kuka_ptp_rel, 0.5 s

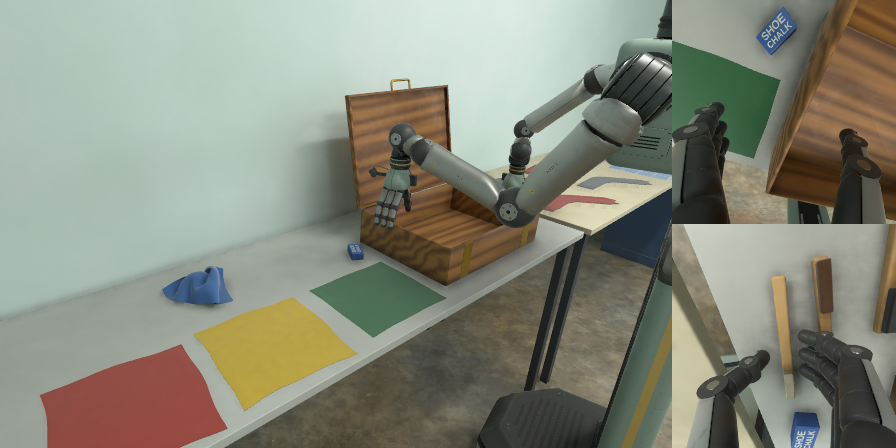R joints 78 65 -121 89 -48 -5 45, 433 -464 26, 0 0 -100, 35 94 0, 32, tips 0 -26 144, 23 24 146, 0 24 146, -23 24 146. L joints 28 -1 -6 86 5 -114 92, 601 189 168, 0 0 -100, 0 -100 0, 126, tips 0 76 145, 23 -74 147, 0 -74 147, -23 -74 147. Torso joints 843. Base. Camera 28 1307 684, 53 -75 -41, -81 -58 2

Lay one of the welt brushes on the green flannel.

R: PTP_REL {A1 -1.01, A2 -0.64, A3 0.00, A4 -0.99, A5 0.92, A6 0.13, A7 -0.18}
R: GRIP(32.7)
